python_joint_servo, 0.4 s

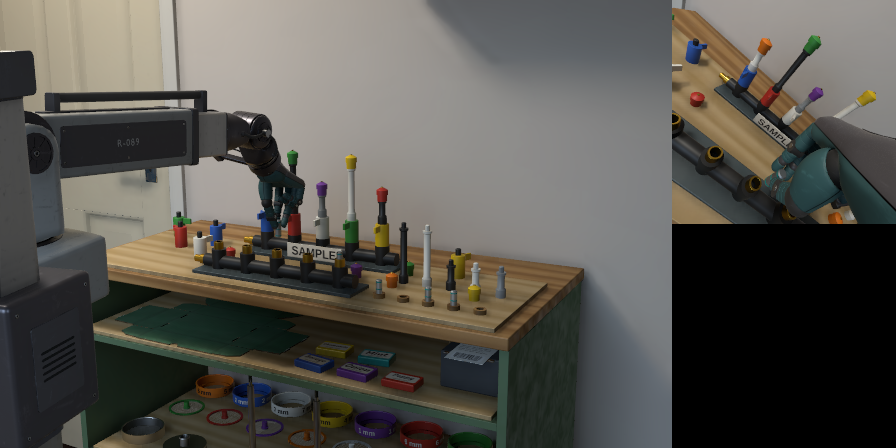R joints 15 86 63 4 -50 -7, 684 -146 976, 0 -1 -100, 99 -17 0, 4, tips 16 37 121, 24 57 122, 6 56 123, -8 29 64, -17 31 57. Torso joints 711. Base. Camera -946 -863 1384, 92 33 -23, 34 -94 -1
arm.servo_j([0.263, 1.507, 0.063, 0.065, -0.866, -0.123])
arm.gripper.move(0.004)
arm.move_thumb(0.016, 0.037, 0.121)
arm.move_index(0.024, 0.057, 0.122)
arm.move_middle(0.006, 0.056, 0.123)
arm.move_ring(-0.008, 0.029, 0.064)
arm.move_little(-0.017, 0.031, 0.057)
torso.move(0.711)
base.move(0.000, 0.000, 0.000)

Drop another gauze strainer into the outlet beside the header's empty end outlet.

arm.servo_j([0.127, 1.474, 0.065, -0.036, -0.832, 0.055])
arm.gripper.move(0.000)
arm.move_thumb(0.015, 0.048, 0.118)
arm.move_index(0.023, 0.054, 0.121)
arm.move_middle(0.006, 0.050, 0.120)
arm.move_ring(-0.009, 0.029, 0.063)
arm.move_little(-0.016, 0.031, 0.058)
